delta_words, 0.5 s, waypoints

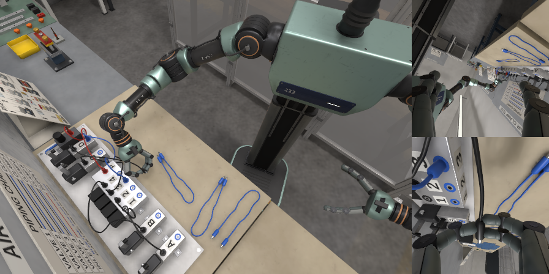R -226 842 333, 37 81 -45, 61 15 78, 7, tips 0 -13 127, 12 11 130, -12 11 130. L 457 722 233, -75 35 57, -45 36 -82, 126, tips 0 75 145, 12 -74 147, -12 -74 147. Base. Camera 1780, 2 86 51, 100 -2 0

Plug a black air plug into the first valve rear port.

R left 6 up 40 near 14 tipnear 14 cw 21 tipright 28 close 7t500515490i500486491m500485492 L right 1 B500500500
